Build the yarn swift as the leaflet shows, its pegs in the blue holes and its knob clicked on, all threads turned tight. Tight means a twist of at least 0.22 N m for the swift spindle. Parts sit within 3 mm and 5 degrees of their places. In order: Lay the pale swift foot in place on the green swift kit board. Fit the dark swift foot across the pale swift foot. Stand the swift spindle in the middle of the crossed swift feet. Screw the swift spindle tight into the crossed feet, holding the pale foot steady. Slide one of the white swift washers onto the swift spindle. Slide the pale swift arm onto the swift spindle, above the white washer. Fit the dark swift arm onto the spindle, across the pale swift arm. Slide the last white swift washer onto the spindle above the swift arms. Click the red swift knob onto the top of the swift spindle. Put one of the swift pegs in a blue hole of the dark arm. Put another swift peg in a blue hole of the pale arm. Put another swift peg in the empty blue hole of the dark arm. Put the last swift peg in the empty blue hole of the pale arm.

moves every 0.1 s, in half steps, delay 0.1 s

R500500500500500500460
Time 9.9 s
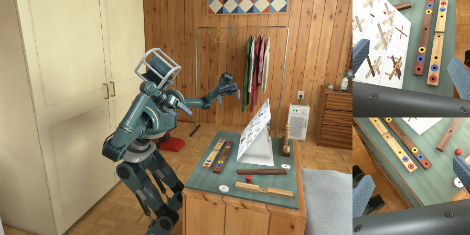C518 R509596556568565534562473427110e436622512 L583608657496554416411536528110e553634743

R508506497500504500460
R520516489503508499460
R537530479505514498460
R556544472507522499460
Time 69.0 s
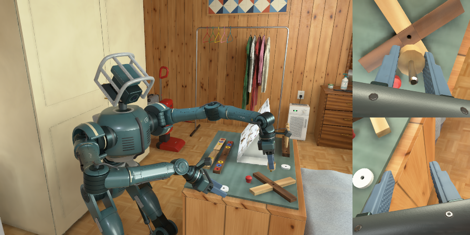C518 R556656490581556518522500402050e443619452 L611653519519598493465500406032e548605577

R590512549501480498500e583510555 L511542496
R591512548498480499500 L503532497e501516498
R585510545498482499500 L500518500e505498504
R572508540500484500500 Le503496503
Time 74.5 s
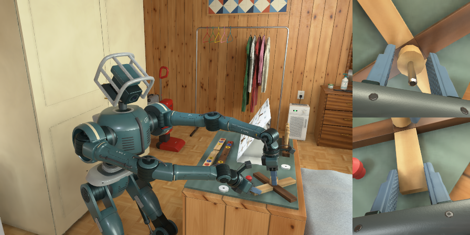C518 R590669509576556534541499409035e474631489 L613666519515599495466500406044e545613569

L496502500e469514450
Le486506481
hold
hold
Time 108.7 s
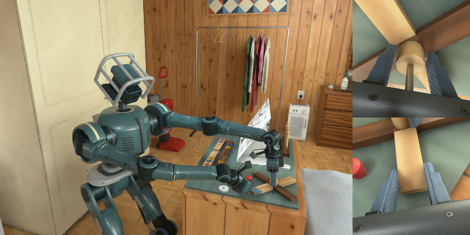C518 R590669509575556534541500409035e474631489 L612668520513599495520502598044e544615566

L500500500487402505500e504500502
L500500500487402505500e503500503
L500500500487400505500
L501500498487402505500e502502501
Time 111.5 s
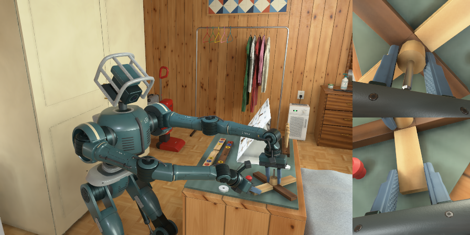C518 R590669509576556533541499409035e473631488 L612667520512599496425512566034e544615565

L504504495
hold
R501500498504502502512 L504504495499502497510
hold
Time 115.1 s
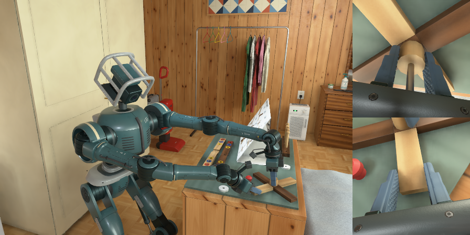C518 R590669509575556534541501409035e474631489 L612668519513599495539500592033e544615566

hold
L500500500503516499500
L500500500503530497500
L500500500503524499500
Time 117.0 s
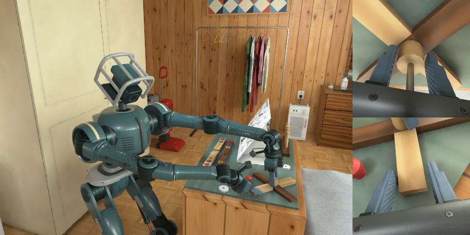C518 R590669509576556534541500409047e474631489 L612668520513599495551498586044e546614569

hold
hold
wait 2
L501500498
hold
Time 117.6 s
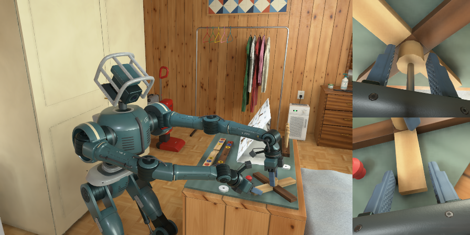C518 R590669509576556534541500409047e474631489 L612667520513599495551498586044e545614568

hold
L500500500
hold
R498498499500500500511 L500496500
R491486496 L500482500
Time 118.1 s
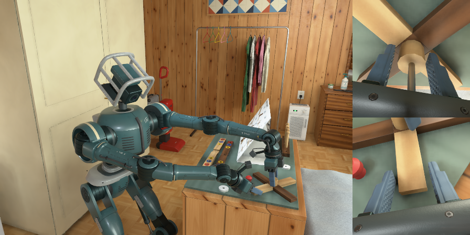C518 R590669509576556534541500409058e474631489 L612667519513599495551498586044e545614567

R482472492 L500468500
R473464491 L492460503
R469462491 L485460509
R467460497 L478470521
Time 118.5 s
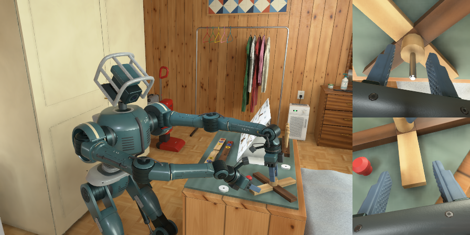C518 R585662507576556534541500409058e469627478 L611659520513599495551498586044e547610573

R462458501 L463482525
R460456502 L457490529
R455454504 L451494533
R444442504 L434492543
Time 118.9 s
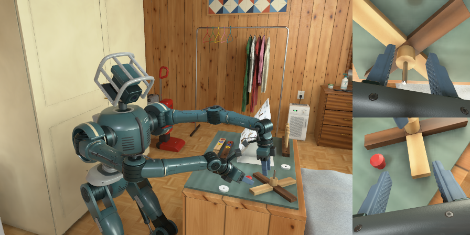C518 R576652508576556534541499409058e462619468 L601657526514599495551497586044e553607592

R434430506502500501500 L418488554
R427422508 L409486561
R430424507499500502500 L409488561
R434428506 L408490563
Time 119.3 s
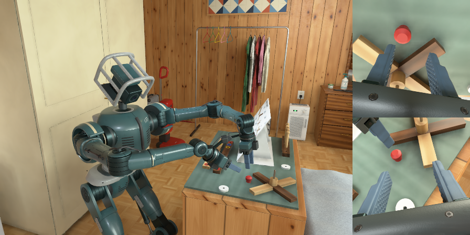C518 R560635509576556534541500409058e451607459 L582654539514599495551497586044e554606613

R443438506 L409488561
R457454503 L407488560
R472470503 L409488559
R488486503 L417488556
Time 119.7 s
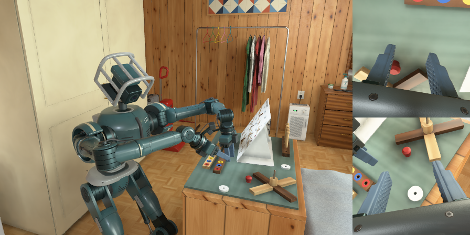C518 R550625510576556534541500409058e444600455 L562651552514599495551498586044e551607629

L427490549
L446494535
L465496522
L483498510
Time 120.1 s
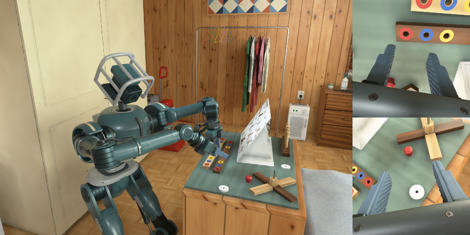C518 R550624510575556534541500409058e443600455 L550649560513599495551498586044e549608636

hold
hold
hold
B500502503
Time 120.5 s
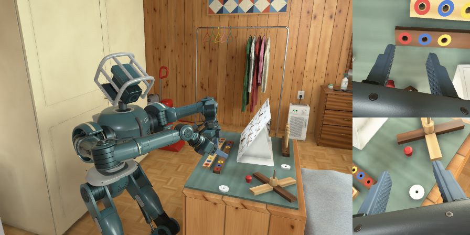C518 R550624510575556534541500409058e443600455 L549649560513599495551498586044e549608636

B500505510
B501510519
B502516528
R502500501 B502521537
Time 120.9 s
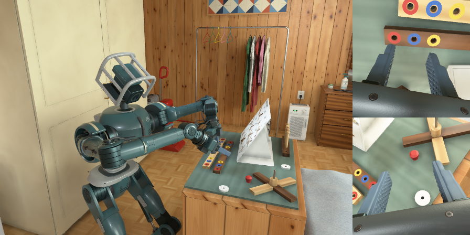C518 R558624522573556539547500412058e453600459 L553649572513599496545497589044e548608646

B502525545
B502529552
B503532557
B503534561
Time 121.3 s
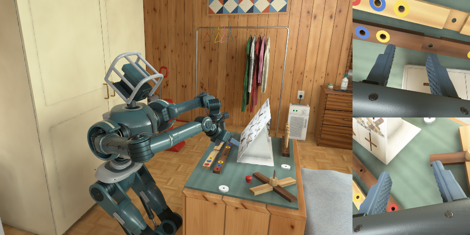C518 R573624553566556550561500421058e478600472 L561649602514599498530498595044e544608672

B502535564
B502536565
B502536565
B503535563
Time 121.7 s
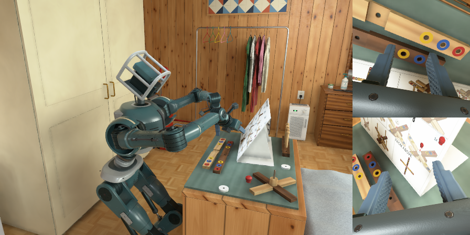C518 R584624588556556561574500433058e507600496 L563649634514599500513498599044e532608704

B502533560
B502530556
B502527550
B502524543
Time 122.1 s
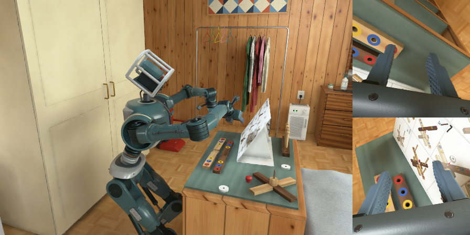C518 R588624625544556570585500447058e529600520 L559649666514599503496498600044e517608729

B502520535
B502515527
B501509518
B500504508
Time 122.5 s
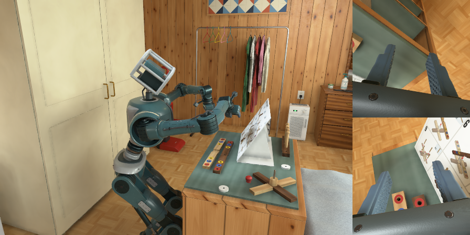C518 R587624643538556573589500454058e538600534 L555649682513599504487498599044e507608741

hold
hold
hold
hold
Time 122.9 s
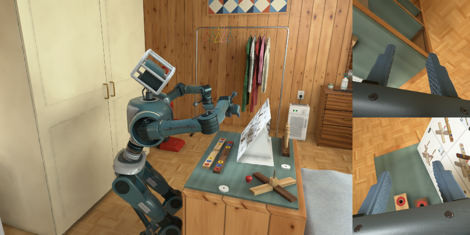C518 R587624643538556574589500454058e538600534 L555649682513599504487498599044e507608741

R495492487500498500500
R491482470501494498500
R485470450501490498500
R481462433499488497500
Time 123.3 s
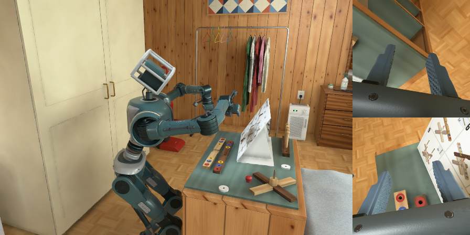C518 R585620637536556575591499458058e535601528 L555649682513599504487498599044e507608741

R475454422499486497500
R474450415501484498500
R475448411501484498500
R476452409499486497500
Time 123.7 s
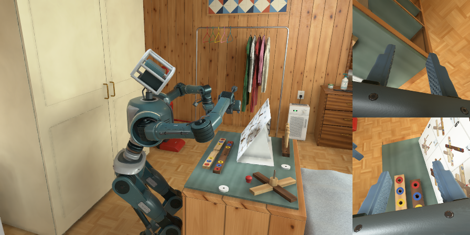C518 R580608616528555579595496469058e528603514 L555649682513599504487498599044e507608741

R482462405501492498500
R493478399501498498500
R511500398503506499500
R524518399504514502500e449522452
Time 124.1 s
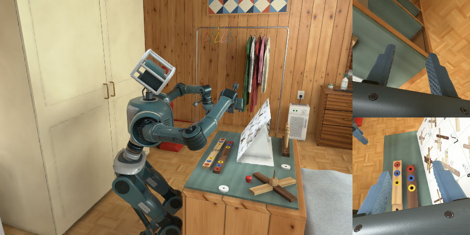C518 R580605593530553579595495468058e518607502 L555649682513599504487498599044e507608741

R533534403503520503500e452516460
R539542408502524501500
R546550413502526501500
R550556419502526501500
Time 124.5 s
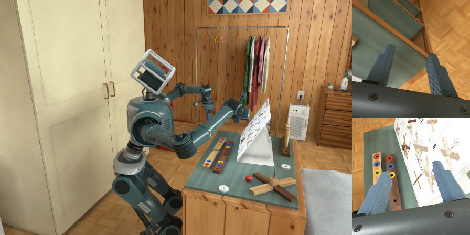C518 R588613576541552575588497453058e508611494 L555649682513599504487498599044e507608741

R554560425502526501500
R559562429499526502500
R562564433499526502500
R564566438500526500500
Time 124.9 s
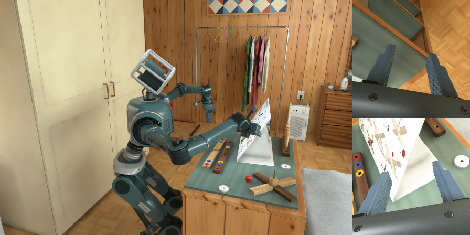C518 R603629558556552564576498435058e506616492 L555649682513599504487498599044e507608741

R569568447500528500500
R576568461499528502500
R581568483499528502500
R584564503498528504500
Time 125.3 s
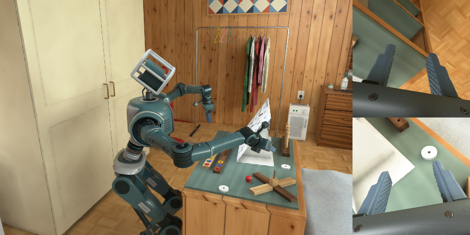C518 R617642552566553553563499422058e511620496 L555649682513599504487498599044e507608741

R584558523497526503500e566496550
R581550539497524503500e567496562
R573538547498520504500e566500565
R562532548498516504500
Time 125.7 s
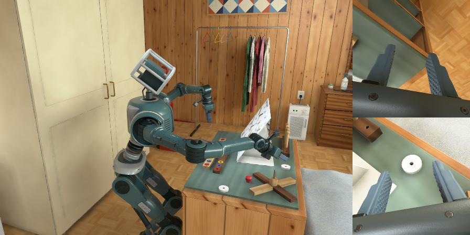C518 R635654559572556540549500413058e525620509 L555649682513599504487498599044e507607741

R547524538499512502500
R530508526500508500500
R513508510
R505502504500502500500
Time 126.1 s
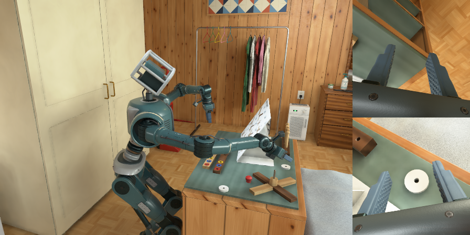C518 R642658565574557536543500410058e532621517 L555649682513599504487498599044e507608741

hold
hold
R504510502
R507522503
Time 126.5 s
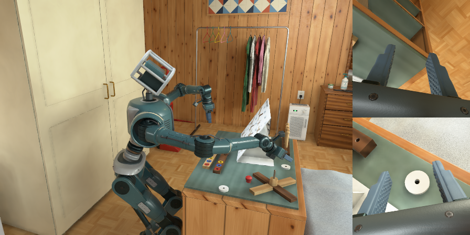C518 R642659565574557535543500410058e532622518 L555649682513599504487498599044e507608741

R511532505
R513536506
R507534503
R504524502
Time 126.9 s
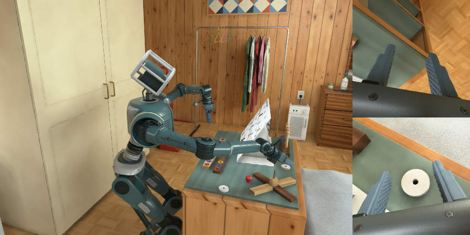C518 R644667566574557535543500410058e534626521 L555649682513599504487498599044e507608741

R503520499
R500516500
R500510500
R500504500
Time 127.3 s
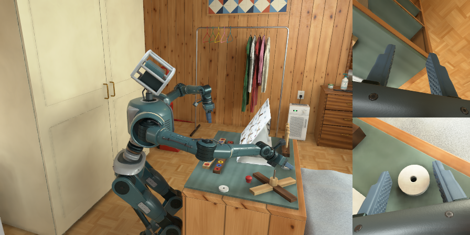C518 R645669566574557535543500410058e534627522 L555649682513599504487498599044e507608741

hold
hold
R500500500500500500460
R500500500500500500460
R500500500500500500460
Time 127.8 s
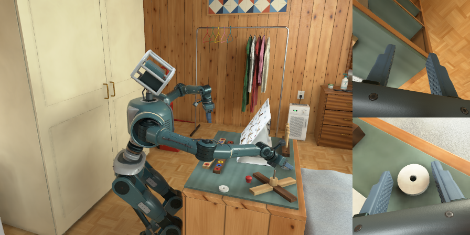C518 R645669566574557535543500410046e534628522 L555649682513599504487498599044e507608741

R500500500500500500460
R500500500500500500490
R500500500500500500490
R500500500500500500490
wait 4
R500484500
R499466497
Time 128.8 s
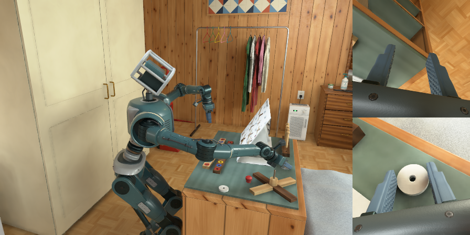C518 R645668566574557535543500410043e534627522 L555649682513599504487498599044e507608741

R495456487500498500500
R490454474
R480452455502496501500
R471450435502492501500
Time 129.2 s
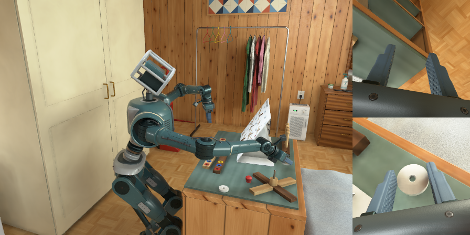C518 R643660562574557536544500410043e531623516 L555649682513599504487498599044e507608741

R462448427502490501500
R455448426502490501500
R451450427500488500500
R445454426500486500500
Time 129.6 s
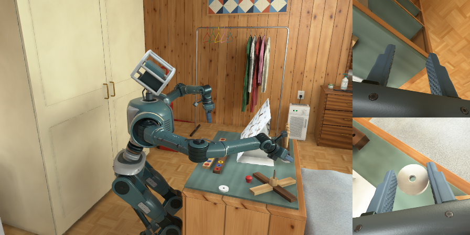C518 R633647544570557542551501414043e521621504 L555649682513599504487498599044e507608741

R438462426500486500500
R436470427500486500500
R438476432500486500500
R444482439500486500500
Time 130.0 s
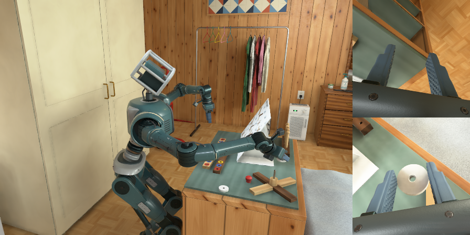C518 R621640529567557549559500419043e509620495 L555649682513599504487498599044e507608741

R456498455500490500500
R471516470500494500500
R487528486500496500500
R496530494
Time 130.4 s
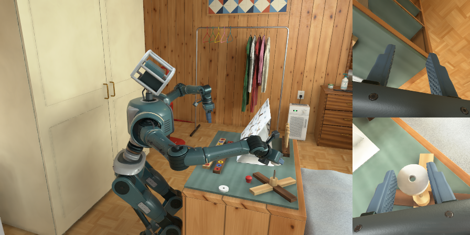C518 R613641520563557553564500423043e504622491 L555649682513599504487498599044e507608741

R500520500
hold
hold
R502508501497502501500
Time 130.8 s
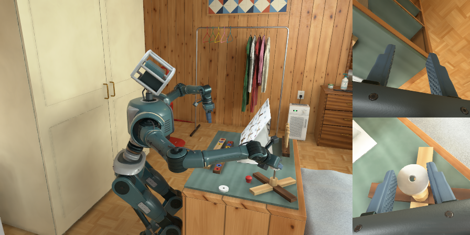C518 R612644520563556553564500424043e503623491 L555649682513599504487498599044e507608741

R506514502497504501500
R506514502
R502512501
R500512500
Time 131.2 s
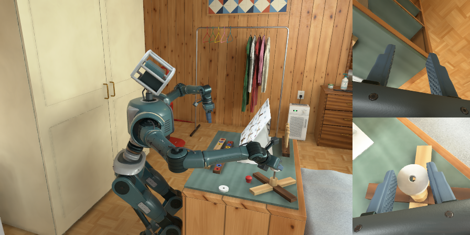C518 R613647520564557551563499422043e504623491 L555649682513599504487498599044e507608741

R500510500
hold
hold
R500500500
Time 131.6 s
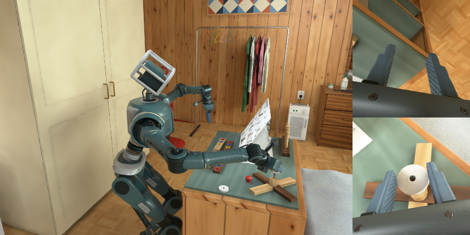C518 R613648520564557551563499422043e503624491 L555649682513599504487498599044e507608741

hold
R500502500
R500514500
R500526500
R500532500
R502534501
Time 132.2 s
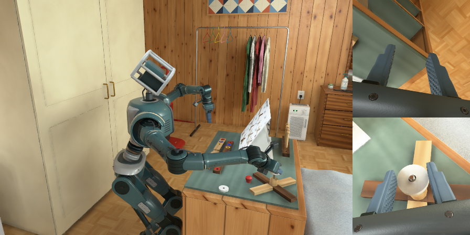C518 R613653520564557551563499422043e503626491 L555649682513599504487498599044e507608741

R502528501
R500520500e500500500
R500510500
hold
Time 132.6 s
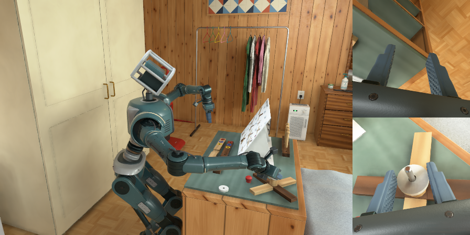C518 R613657520564557551563499422043e503626491 L555649682513599504487498599044e507608741

hold
R500502500500500500513
hold
hold
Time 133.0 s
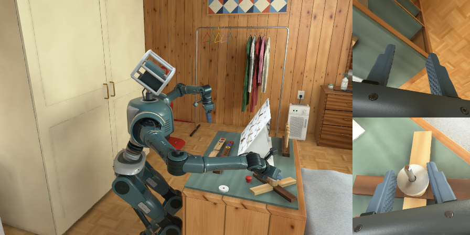C518 R613658520564557551563499422056e503627491 L555649682513599504487498599044e507608741

hold
hold
hold
R499482497500500500488
R495464496
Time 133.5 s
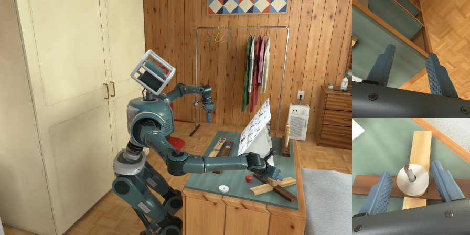C518 R613655520564557551563499422050e503626491 L555649682513599504487498599044e507608741

R491450496
R486442498499500502500
R474438504
R462442517497498503500
